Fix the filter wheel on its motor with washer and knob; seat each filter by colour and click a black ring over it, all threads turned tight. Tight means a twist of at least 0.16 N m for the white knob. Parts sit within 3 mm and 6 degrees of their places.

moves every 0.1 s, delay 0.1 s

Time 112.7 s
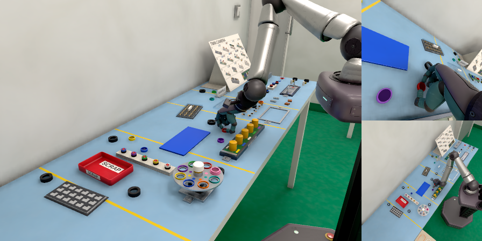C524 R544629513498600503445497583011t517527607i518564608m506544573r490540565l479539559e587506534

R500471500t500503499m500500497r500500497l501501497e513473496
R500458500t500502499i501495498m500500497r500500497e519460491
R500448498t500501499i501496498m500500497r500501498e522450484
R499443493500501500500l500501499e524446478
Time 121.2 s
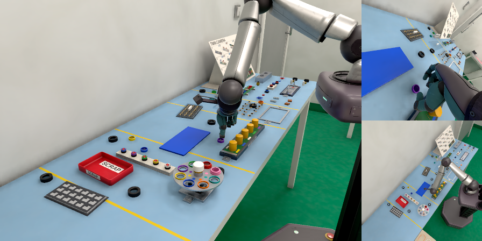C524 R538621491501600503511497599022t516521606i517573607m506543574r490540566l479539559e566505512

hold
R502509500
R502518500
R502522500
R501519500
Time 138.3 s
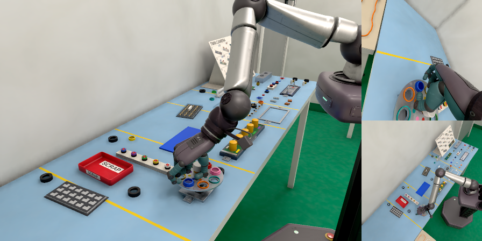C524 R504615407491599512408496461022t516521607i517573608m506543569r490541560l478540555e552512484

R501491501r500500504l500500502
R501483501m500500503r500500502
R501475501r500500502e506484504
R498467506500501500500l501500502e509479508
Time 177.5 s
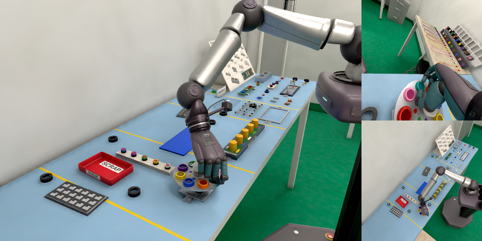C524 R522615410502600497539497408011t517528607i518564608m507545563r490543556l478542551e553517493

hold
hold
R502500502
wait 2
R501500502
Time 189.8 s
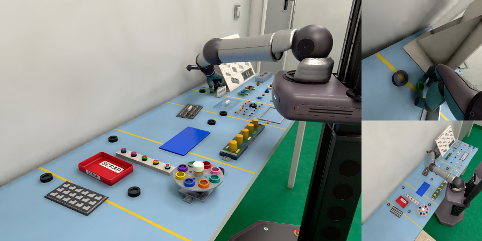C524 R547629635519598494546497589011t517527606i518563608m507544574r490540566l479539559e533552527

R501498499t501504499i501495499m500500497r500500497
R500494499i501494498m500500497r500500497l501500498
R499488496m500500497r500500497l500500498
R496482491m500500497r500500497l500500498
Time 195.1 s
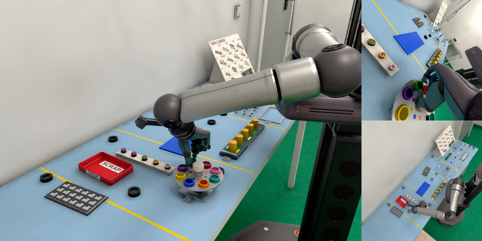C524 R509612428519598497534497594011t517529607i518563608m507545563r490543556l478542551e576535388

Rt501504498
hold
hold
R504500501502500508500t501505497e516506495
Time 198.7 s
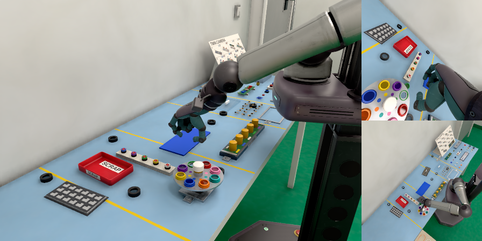C524 R505598434504600509413499550022t517521607i517573607m506544574r490540566l479539559e599502392

R495500506501458501500e421415586
R494499505501458502500e424437589
R493499503500457502500e434459583
R493501502499456502500e440474578
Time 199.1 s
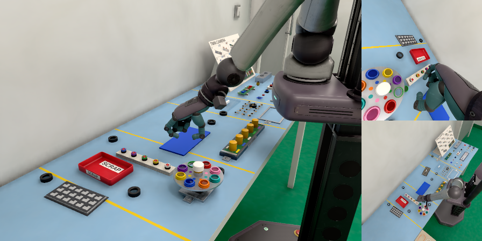C524 R503599437499599512400498504022t517521607i517573607m506544574r490540566l479539559e575473417

R494504503499455501500
R495507505499455501500
R495515506499458501500
R496523506499463500500
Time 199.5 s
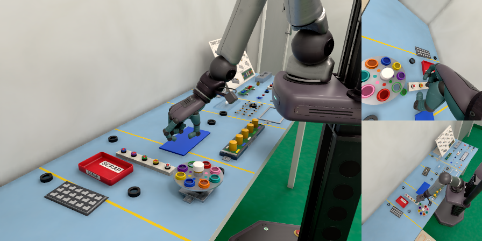C524 R500600438491599510411497454022t517521607i517573607m506544574r490540566l479539559e557466442

R498537505500474500500
R500548504500485499500
R502549502
R502542502
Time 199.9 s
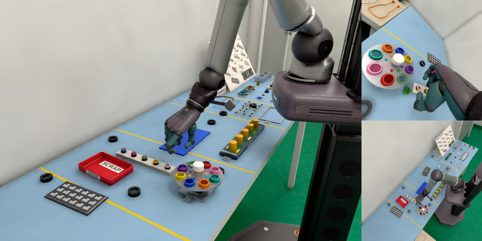C524 R499612439489599507428497431022t517521607i517573607m506544574r490540566l479539559e542474452

R502528502
hold
hold
hold
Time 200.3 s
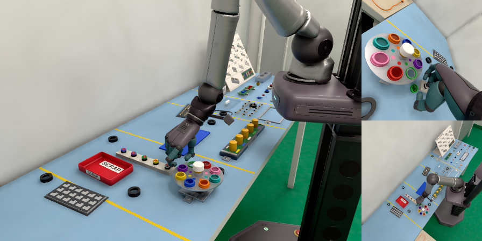C524 R499621439489599507428497430022t517521607i517573607m506544574r490540566l479539559e533484449

hold
R501509501
R501518501
R501523501
R500520500e489521490
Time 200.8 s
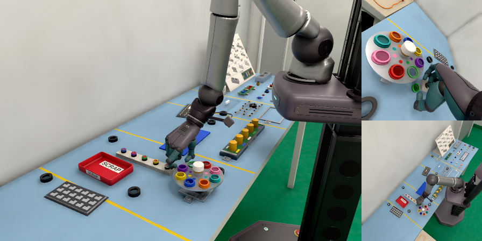C524 R499624439489599507428497430022t517521607i517573607m506544574r490540566l479539559e532486448

R501512501
hold
R501501501
hold
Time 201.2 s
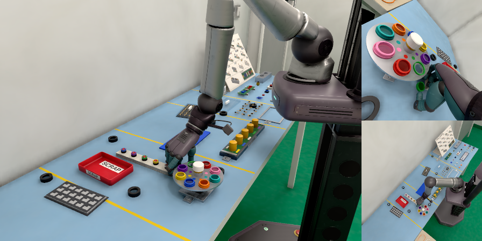C524 R499629439489599507428497430022t517521607i517573607m506544574r490540566l479539559e529492446

hold
Rt500505500i500496501
hold
Ri500495501
Ri501495500
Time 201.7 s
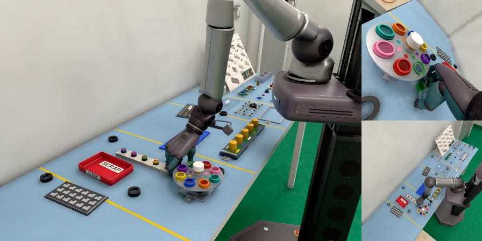C524 R499629439489599507428497430016t517525607i517570608m506544574r490540566l479539559e529492446

Rt501501500i501494500
Rt500497500i501494500
Ri501494500
Rt500501499i500499499
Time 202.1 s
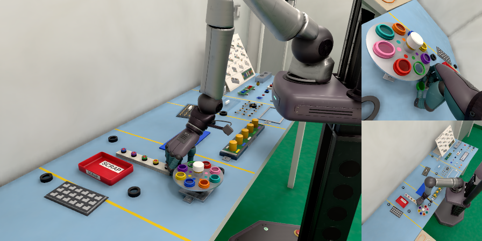C524 R499629439489599507428497430014t517525607i518563609m506544574r490540566l479539559e529492446

Rt500505499i500498498m500500498r500500498l500500499
Rt500506498i500498497m500500497r500500497l500500497
Rt500503499i500497498m500500497e497500508
Rt501503499i501495499m500500497r500500497l501500497e493498524
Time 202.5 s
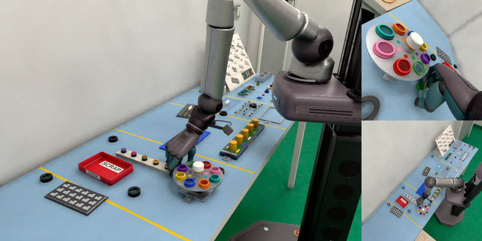C524 R499629439489599507428497430011t517527606i518563607m506544572r490540564l479539558e529492446

Ri501494498m500500497r500500497e490497539
Rt500503499m500500497l501501498e489499547
Rm500500497r500500497l500500498e490501549
Re491503550
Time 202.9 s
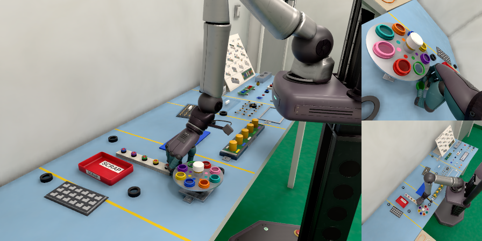C524 R499629439489599507428497430011t517528607i518564608m506544568r490540561l479540555e526491456

Rm500500497r500501497l500500498e492506550
Re493508549
Ri501494498m500500497l500501498e494510548
Re496511546
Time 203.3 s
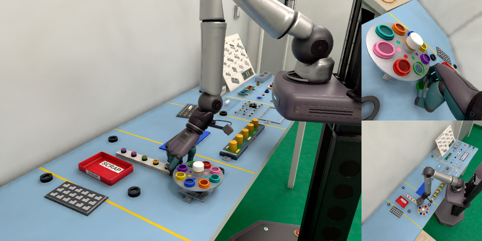C524 R499629439489599507428497430011t517528607i518564608m506544565r490541558l479540553e524491471

R501494500m500501498r499501499l500501499e501505535
R501486500
R501474500
R501462501r500501499l500501499
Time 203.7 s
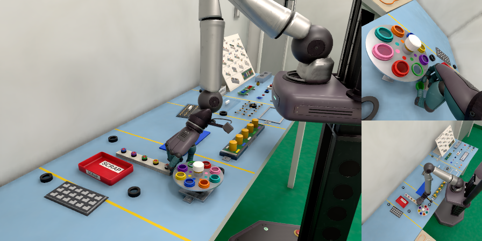C524 R499627439489599507428497430011t517528607i518563608m506545563r490542557l478541551e524493483

R501450501
R501442501499501500500
R503443499499508500500
R505450497499517499500
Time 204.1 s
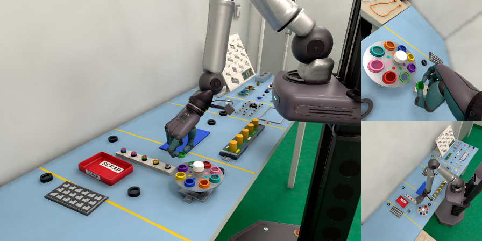C524 R499611439489599506428496431011t517528607i518563608m506545563r490543556l478542551e534480484

R508463493498529499500
R509475491497539498500
R510485490497545499500
R510491490497547499500e527490434
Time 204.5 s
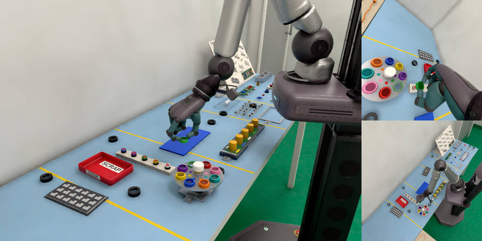C524 R501599437493600507409497458011t517528607i518563608m506545563r490543556l478542551e548466472

R511496491497547500500
R511499491496548500500
R512503492497549501500
R512506491497549501500
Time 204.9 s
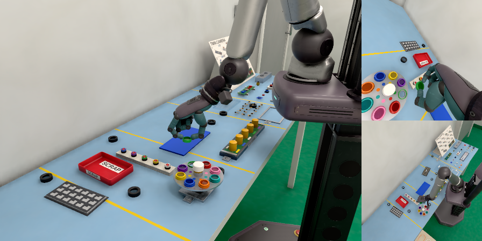C524 R504597433497600504401496511011t517528607i518563608m506545563r490543556l478542551e555463452

R513512492497546500500
R512520493498540500500
R509526495499530500500
R506530497
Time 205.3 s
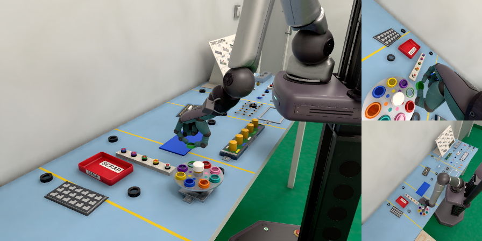C524 R507601430497600502418497558011t517528607i518563608m506545563r490543556l478542551e554468442

R503529499
R502526501500502500500
R501519501
hold
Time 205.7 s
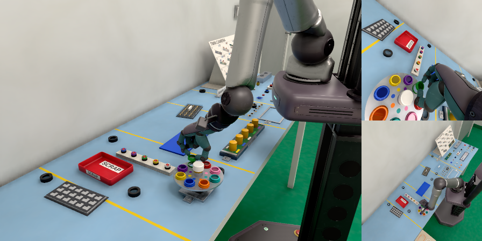C524 R508611429498600503425497566011t517528607i518563608m506545563r490543556l478542551e548476435

hold
hold
hold
R501500501504500497500t499503498
R502500502508500493500
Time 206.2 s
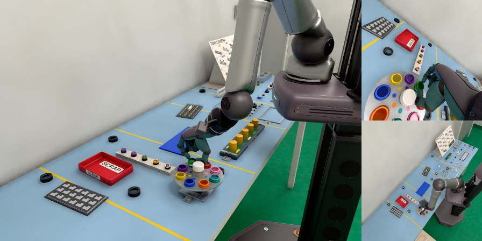C524 R508613429498600503425497566011t517528607i518563608m506545563r490543556l478542551e546478434

R502501502508500493500
R502502501
R502504501
R502505501
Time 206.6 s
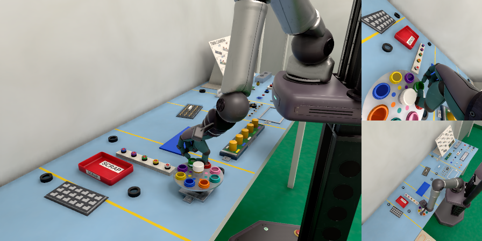C524 R509613430504599510425497566011t517528607i518563608m506545563r490543556l478542551e545479434

R501505501
R501504501
hold
R501502501
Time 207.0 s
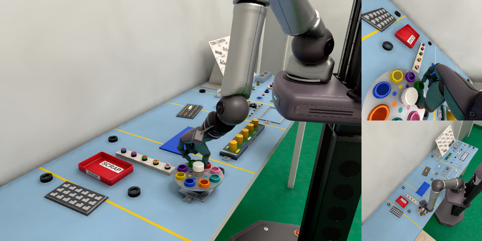C524 R509615430505599510425497566011t517528607i518564608m506545563r490543556l478542551e544481433

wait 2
R501503501t500505497i502491496l500500501
R501505501500501500500t500509495i502488494
R502506501500503500500i502487494
R504507501500506500500t500509496i502488495
Rl501500500
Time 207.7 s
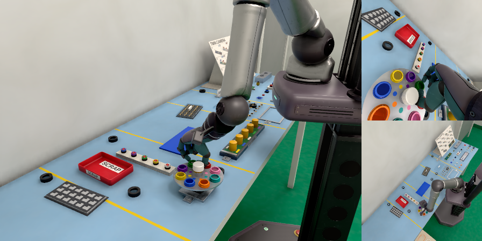C524 R509615430504599510425496566011t517529606i518564608m506545563r490543556l478542551e544481433

R504504501500504500500
R503501501
R503498502
hold
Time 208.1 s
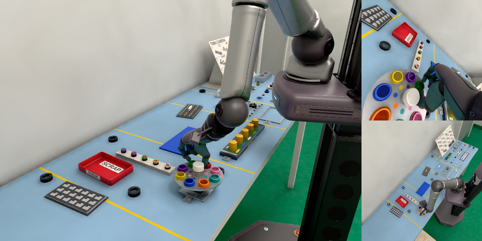C524 R509615430504599510429496570011t516529606i518564608m506545563r490543556l478542551e543482433

hold
R502499501
hold
hold
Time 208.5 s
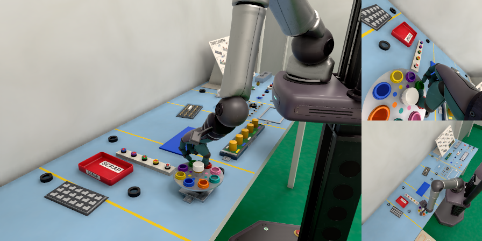C524 R509615430505599510429496570011t517529607i518564609m506545563r490543556l478542551e543481433

Rt500505497i501494497
Rt500500499i500499500
Rt500498500i500502500
Rt499495501i499504500
Rt499490501i499512499m500499503r500499502l500499501
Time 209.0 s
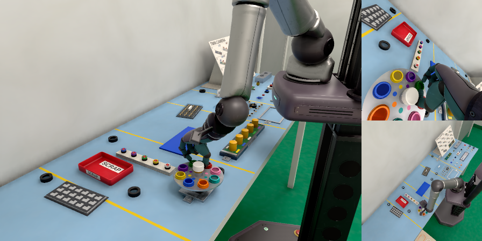C524 R510615430505599510429496570012t516527607i517564609m506545563r490543556l478542551e543481433

Rt499490500i498513499m500500506r500497503l501498505
Ri499509499m500500506r500498506l500499503
Rt499496499m500500506r500499504l501498504
Rm500499505l501498503
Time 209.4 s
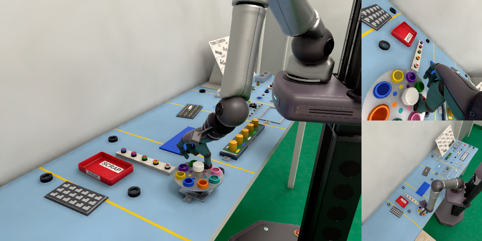C524 R510615430505599510429496570028t516518607i516577608m506544568r490540560l478540555e543481433

Rt500498500m500499504r500500502
R501496501i500499500r500500502l500500502
R501490501r500500502
R501482501t500500499m500500501r500500502l500500501
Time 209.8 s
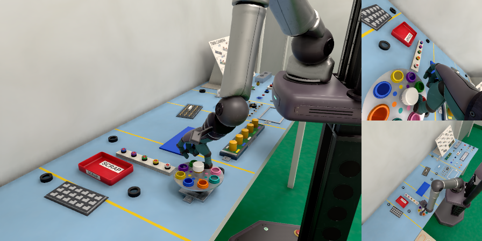C524 R510615430505599510429496570030t516516607i516577608m506543573r490540563l479538558e543481433

R501474501t500501500r500500502l500500501
R499468507r500500502
R496463518500499500500
R491465537
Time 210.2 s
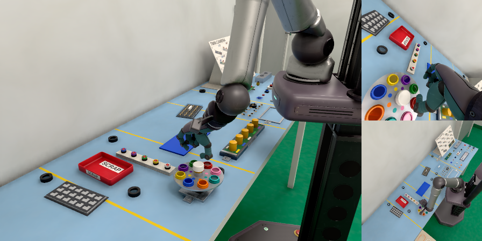C524 R509606431505599510429496570028t515516607i516577608m506543574r490540566l478539559e546476437

R487472556499498501500e516473535
R485482572499498501500e513478534
R487491581499498501500
R491496584499498501500
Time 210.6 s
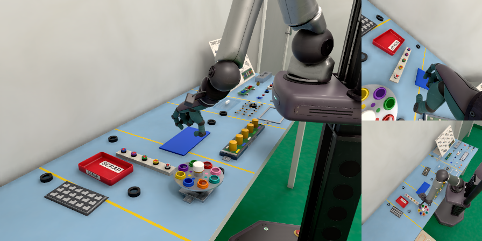C524 R505598449504599509427496569028t515516607i516577608m506543574r490540566l478539559e552467448

R496499585498498502500
R501499585498497502500
R507499585
R513499584499497501500
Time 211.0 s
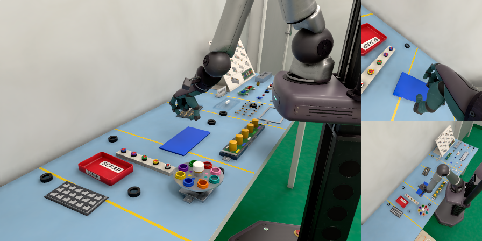C524 R503597477502600507425496567028t515516607i516577608m506543574r490540566l478539559e553464459

R518500584499497501500
R524500582499497502500
R529500581498497502500
R535499578
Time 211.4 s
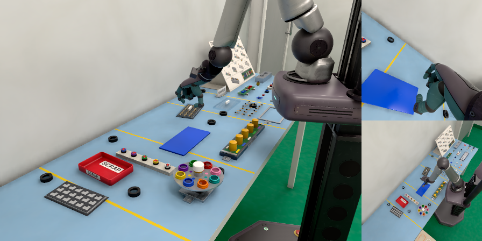C524 R509598504501600506424496565028t515516607i516577608m506543574r490540566l478539559e553462474

R539499576498497501500
R545499573499497501500
R549500570499497501500
R553502567499497502500
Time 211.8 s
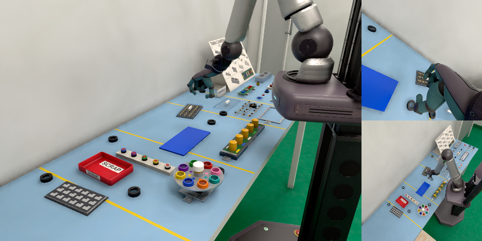C524 R522597529499600504422497562028t515516607i516577608m506543574r490540566l478539559e562462497

R557507564499497502500e559509561
R556518558e554519562
R552534549499498501500e542531563
R541546536
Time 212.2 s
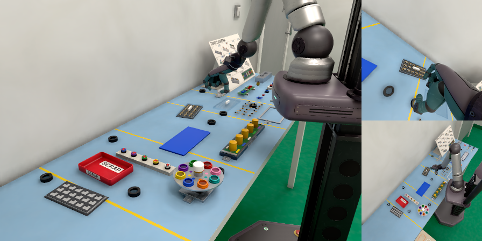C524 R540601549497600503420496560028t515516607i516577608m506543574r490540566l478539559e579464517

R527552522
R514547511
R506536503
R502522500
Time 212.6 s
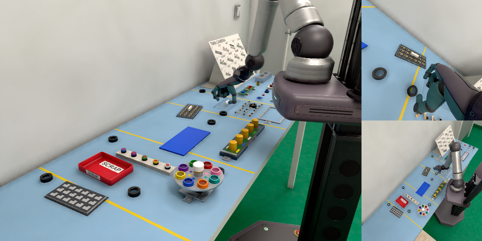C524 R549617557497600502420497559028t515516607i516577608m506543574r490540566l478539559e584478535

R501511499
hold
hold
hold
